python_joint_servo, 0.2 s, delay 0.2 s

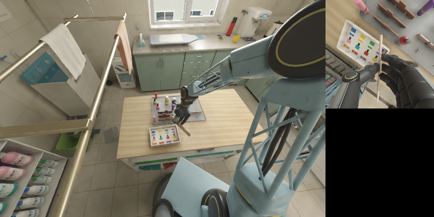R joints -19 29 25 123 -4 36 64, 421 355 151, -17 6 -98, 93 -33 -18, 0, tips 0 -11 175, 30 10 178, 0 10 178, -30 10 178. Torso joints 552. Base. Head 31 53. Camera 3 241 875, 51 31 -80, 51 -86 0
arm.servo_j([-0.325, 0.497, 0.434, 2.153, -0.073, 0.620, 1.122])
arm.gripper.move(0.000)
arm.move_thumb(0.000, -0.011, 0.175)
arm.move_index(0.030, 0.010, 0.178)
arm.move_middle(0.000, 0.010, 0.178)
arm.move_ring(-0.030, 0.010, 0.178)
torso.move(0.552)
base.move(0.000, 0.000, 0.000)
head.move(0.539, 0.930)

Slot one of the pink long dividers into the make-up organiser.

arm.servo_j([-0.349, 0.566, 0.576, 2.119, -0.239, 0.758, 0.772])
arm.move_thumb(0.000, 0.016, 0.159)
arm.move_index(0.030, -0.005, 0.171)
arm.move_middle(0.000, -0.006, 0.171)
arm.move_ring(-0.030, -0.006, 0.171)
head.move(0.537, 0.929)
